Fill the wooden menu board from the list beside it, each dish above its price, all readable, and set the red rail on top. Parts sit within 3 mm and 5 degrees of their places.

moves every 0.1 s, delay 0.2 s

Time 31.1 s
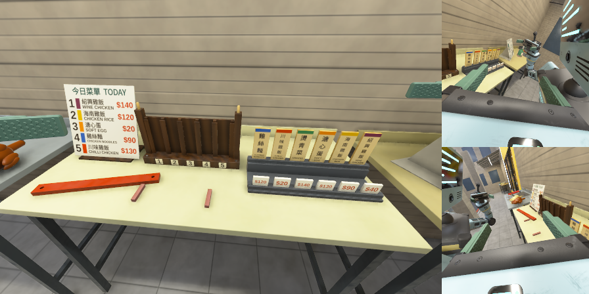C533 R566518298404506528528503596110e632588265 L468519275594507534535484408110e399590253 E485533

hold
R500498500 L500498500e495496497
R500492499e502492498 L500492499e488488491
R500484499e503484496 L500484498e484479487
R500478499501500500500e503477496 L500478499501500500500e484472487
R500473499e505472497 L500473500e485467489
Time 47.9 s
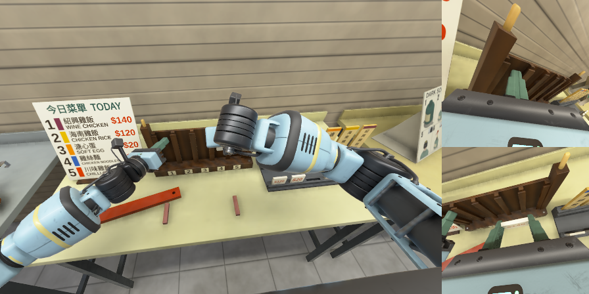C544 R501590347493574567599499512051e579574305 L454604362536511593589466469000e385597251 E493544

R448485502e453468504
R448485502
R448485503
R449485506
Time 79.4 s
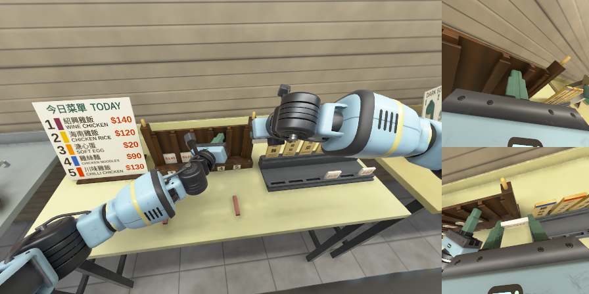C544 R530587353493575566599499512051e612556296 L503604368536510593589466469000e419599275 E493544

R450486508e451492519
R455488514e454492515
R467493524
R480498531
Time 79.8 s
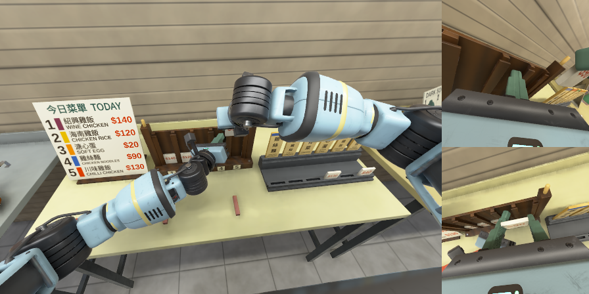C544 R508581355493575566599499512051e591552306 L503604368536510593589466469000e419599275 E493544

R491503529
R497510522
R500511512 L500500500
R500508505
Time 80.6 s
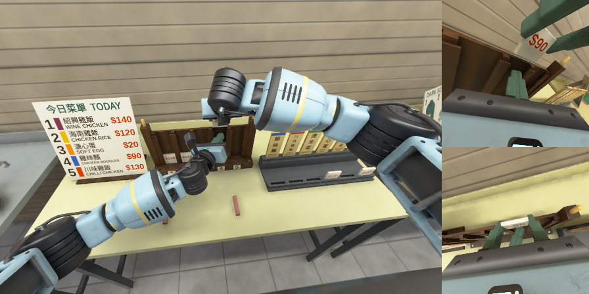C544 R500584368493574566599499512051e578553309 L503603368536510593589466469000e419599275 E493544

hold
R500503501
R500506502
R500507501
R500507501
R500506501
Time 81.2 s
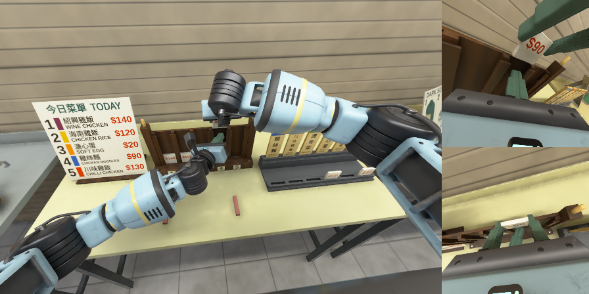C544 R500586369493575566599499512051e578554309 L503603368536510593589466469000e419599275 E493544

R500507501
R500508501
R500509500
R500508499
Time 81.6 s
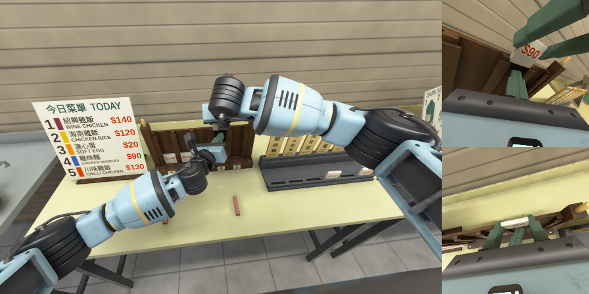C544 R500589369493574566599499512051e578555309 L503603368536510593589466469000e419599275 E493544

R500506499500500501510
R500503500500500501506
hold
hold
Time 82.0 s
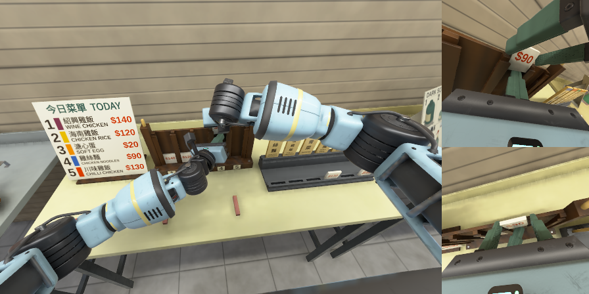C544 R500592369492574566599500512061e578557308 L503603368536510593589466469000e419599275 E493544

hold
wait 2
R501497495 L500507500497500502500
R502492488 L500514499494500503500
R503484476 L499523499489500504500
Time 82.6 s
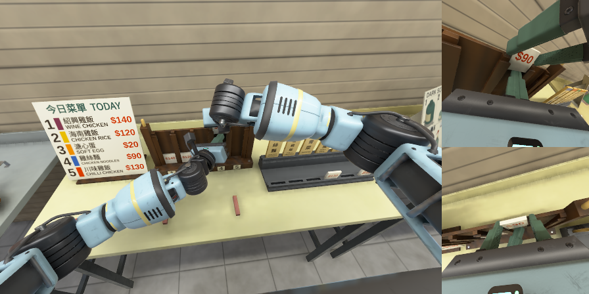C544 R500592369492574566599500512057e578557308 L503603368536510593589466469000e419599275 E493544

R508481468 L499531500486500506500
R522489469e527492494 L499534500484500507500
R539502476 L501535499484500506500
R549512485 L501534499484500506500
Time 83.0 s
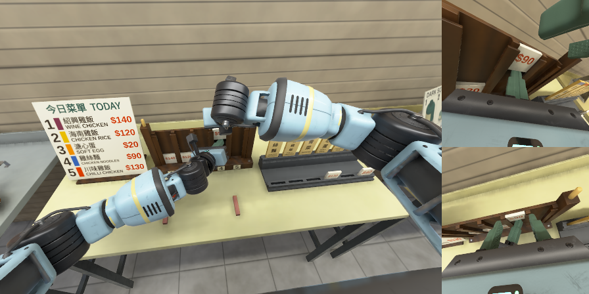C544 R502586360492574567599500512057e582555308 L503613368535526590591467474000e418596277 E493544

R552520491 L501533499485500506500
R552520494 L499524499490500504500
R552521494 L500517497495500502500
R552520494e545503469 L501510494
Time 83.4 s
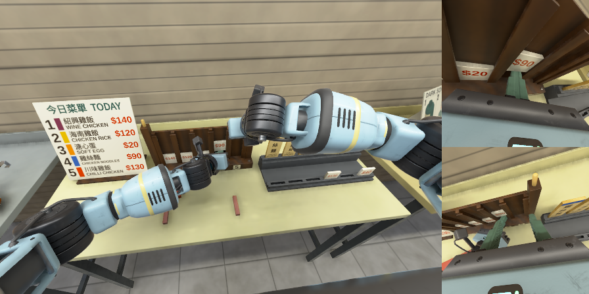C544 R520590353492574567599500512057e601557301 L503628367532548582594471481000e421592280 E493544

R552520494 L501503491499500500500
R552520494 L501497486
R552520495499500499503 L503491483501500500500
R552519495 L508483487505500498500
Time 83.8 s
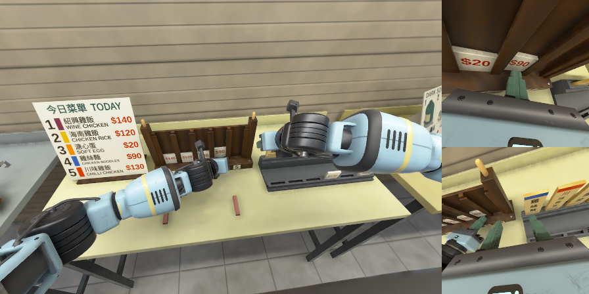C544 R543599351492574567599500512057e621559288 L503632365531553579594471483000e422593280 E493544

R551520494500500500500 L513476494509500496500
R551520494 L518471501513500495500
R552520494 L521467506515500494500
R552520495 L522466508516500494500
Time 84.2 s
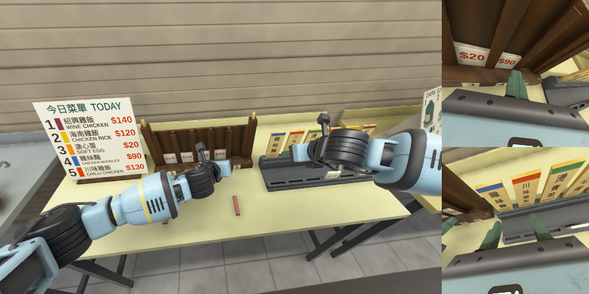C544 R565607349492575566599500512060e635560271 L506626360532547582593470480000e420594279 E493544

R552520495 L521467508516500494500
R551519494 L518471506514500494500
R549518494 L514475505511500495500
R540515496 L510484503508500497500
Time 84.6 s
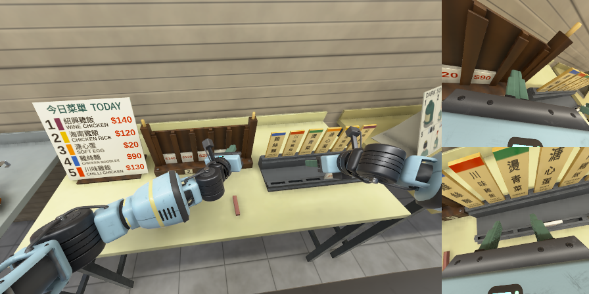C544 R587616347492575566599500512060e644557255 L516612363535524590591467473000e427597278 E493544

R530511497 L506491502505500499500
R519507498 L502497502
R510504499
R504502500
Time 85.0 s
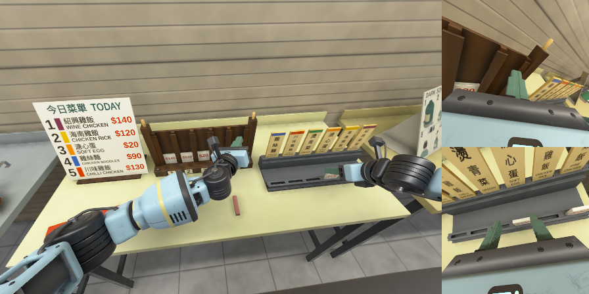C544 R604623345492575566599500512060e647553246 L520604364536511593589466469000e431599278 E493544

R501501500
hold
hold
hold
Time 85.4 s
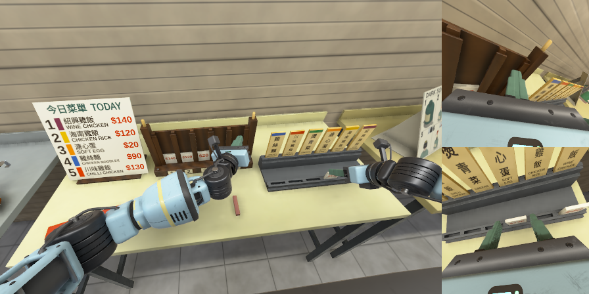C544 R607624345492575566599500512060e647553245 L520604364536511593589467469000e432599278 E493544

R499506503 L499500503500500499500
R499512506501501500500 L499500507
R499519507 L499500510
R500521507 L499499511
R500517505 L499500509
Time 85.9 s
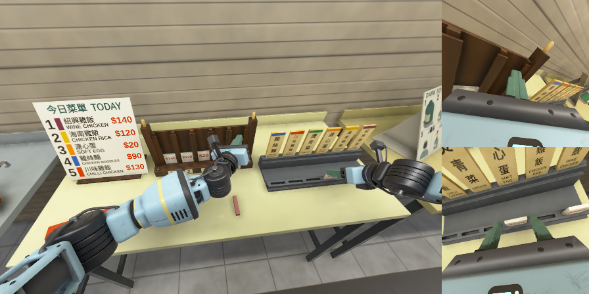C544 R607627346492574567599500511060e646554247 L520604366536510593589466469000e432598278 E493544

R499510503 L499500506
R500504501
hold
R500500500
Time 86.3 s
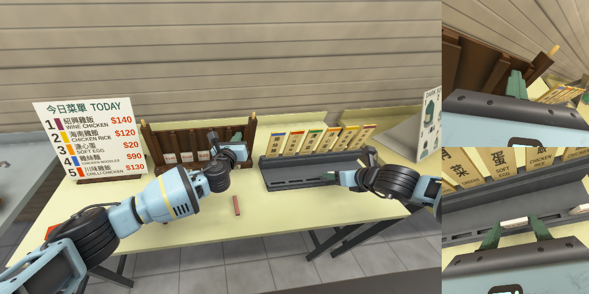C544 R607634348492574567599500511060e645558250 L520604370536510593589466469000e433597279 E493544

R500500500500500500480
hold
hold
hold
hold
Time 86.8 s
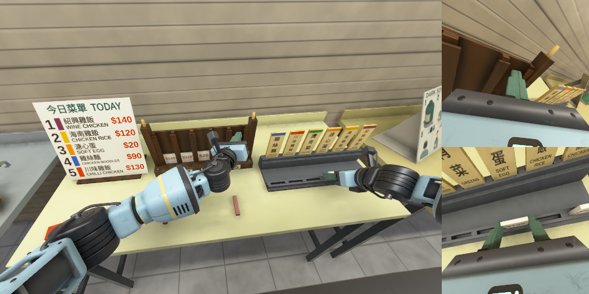C544 R607634348493574567599500511051e645558251 L520603370536510593589466469000e433597279 E493544

hold
R500493501
R500484501
R499470500
R496460500
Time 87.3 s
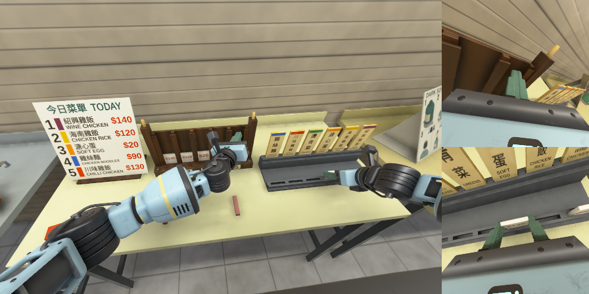C544 R607632348492574567599500511051e645557250 L520604370536510593589466469000e433597279 E493544

R483457502
R469461503
R456469505e494500521
R450476505
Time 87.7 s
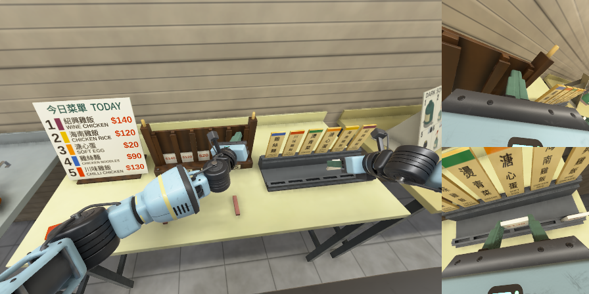C544 R602615349492574567599500511051e646554248 L520603370536510593589466469000e433597279 E493544

R447478506500499500500
R447480505
R447479506
R448480505e475503541
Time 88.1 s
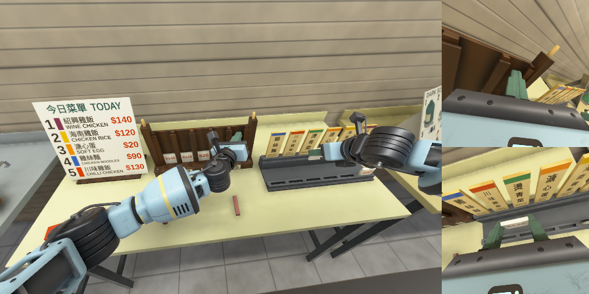C544 R581604350492574567599500512051e642555259 L520603370536510593589466469000e433597279 E493544

R447479505e472499542
R447479505e468498542
R447480505e464498541
R447479506e461496539
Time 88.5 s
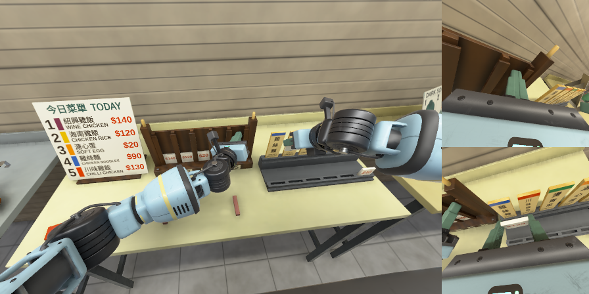C544 R558595352492574567599500512051e632556276 L520603370536510593589466469000e433597279 E493544

R448480506e458494536
R448480506e456492533
R450480509
R454483515
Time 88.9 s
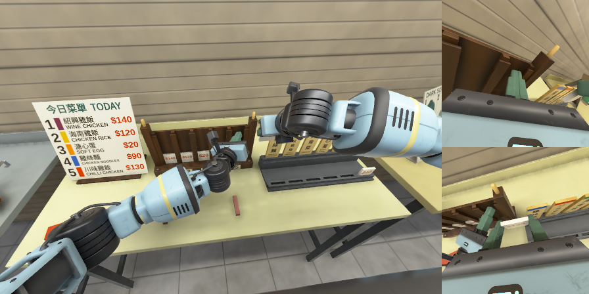C544 R536586355492574567599500512051e616554293 L520603370536510593589466469000e433597279 E493544

R466487525
R478495532
R490504530
R496510523501499500500
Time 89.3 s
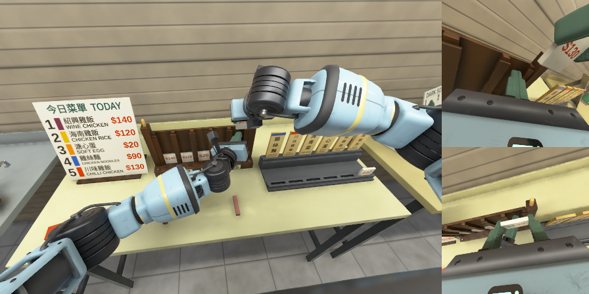C544 R518580362493574566599499512051e598551303 L520603370536510593589466469000e433597279 E494544

R500511513
R500508505
R500505501
hold
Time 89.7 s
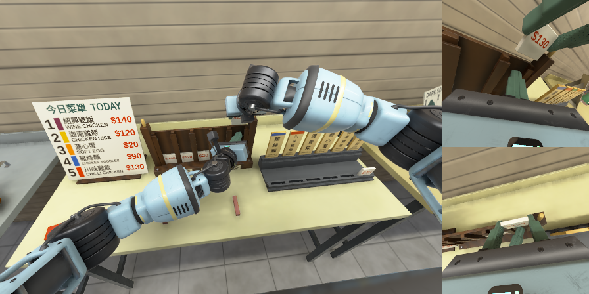C544 R516583371492574567599499513051e592553305 L520603369536510593589466469000e433597279 E493544

hold
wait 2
R501502501
R501505501
R501507501
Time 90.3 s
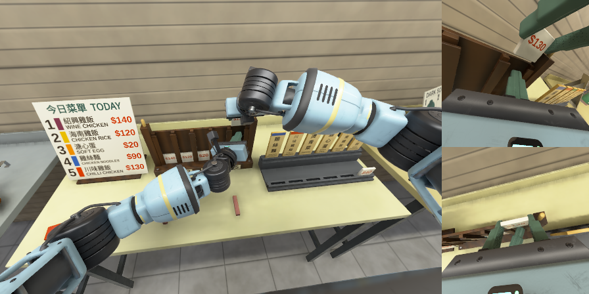C544 R516584371492574567599499513051e592553305 L520603370536510593589466469000e433597279 E493544

R500506501
R500506501
R500506501
R500507501500501500500
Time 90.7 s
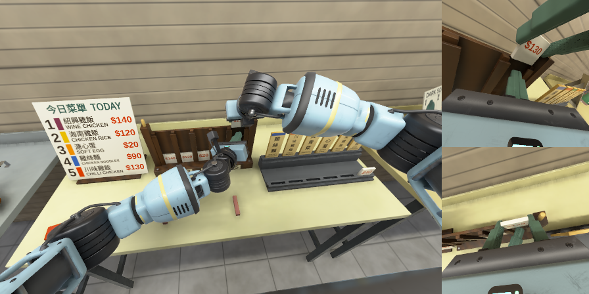C544 R516587371492574567599499513051e593555305 L520603370536510593589466469000e433597279 E493544

R500508500
R500508500
R500506500500501500510e500499500
R500503500500501500505
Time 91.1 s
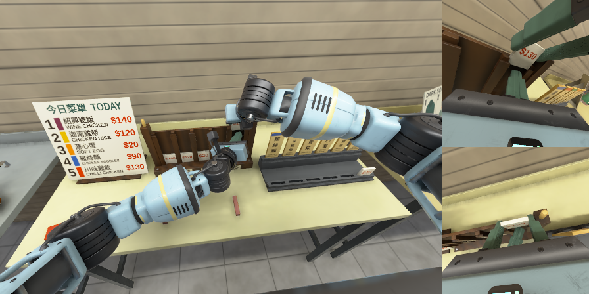C544 R516590371492574567599499512051e592556305 L520603370536510593589466469000e433597279 E493544

hold
R501500500
hold
hold
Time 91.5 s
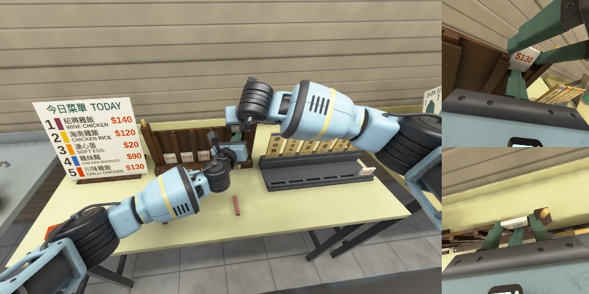C544 R516591371493574567599499511056e592556305 L520603370536510593589466469000e433597279 E494544

hold
hold
hold
R500497495 L500507500497499501500
R501492488 L500516500493499502500
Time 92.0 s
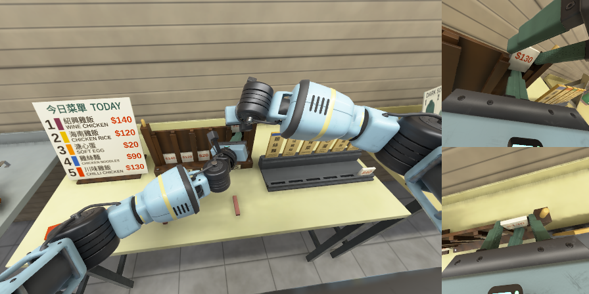C544 R516591371493574567599499511056e592556305 L520603370536510593589466469000e433597279 E493544

R503485477 L500526500488500504500
R508480470 L500534500485500506500
R523482474 L500536499483500507500
R539489484 L500537498483500507500
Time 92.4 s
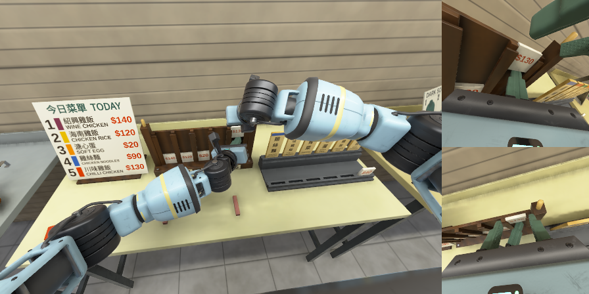C544 R517587364493574567599499511056e594555304 L520611370535523591590466474000e434596280 E493544

R550497495 L500534499484500506500
R554502503500500501500e544499473 L500532499485500506500
R555504507e541499471 L500523498491500504500
R554504507e537499470 L501515495
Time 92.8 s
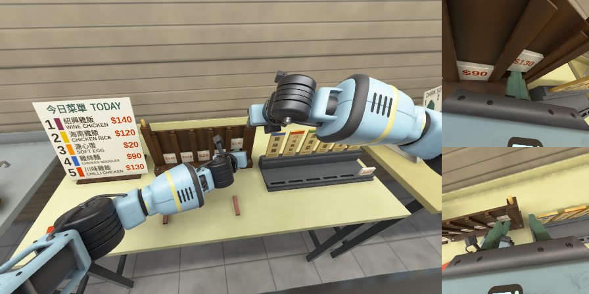C544 R534583359493574567599500511056e608553298 L519627369531547582594470482000e437593283 E493544

R553505506e534500469 L501507492499500500500
R554504507501500500500e531499468 L501500489
R554504507 L499494483
R554504507501500500503 L496489477502502499510
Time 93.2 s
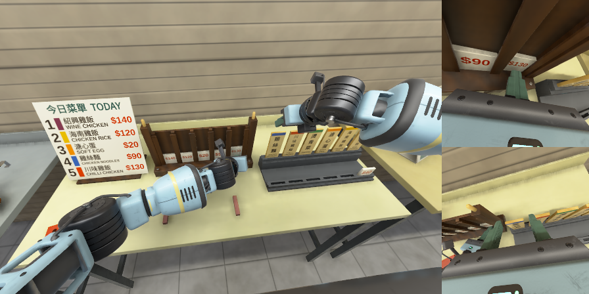C544 R557585362492573567599500511056e625553285 L520632367530553579594471483000e438593283 E493544

R554504507 L484486476506507498508
R554503507 L471486478509511497513
R553503507 L463486479511513496500
R553503507 L462485479511514496507
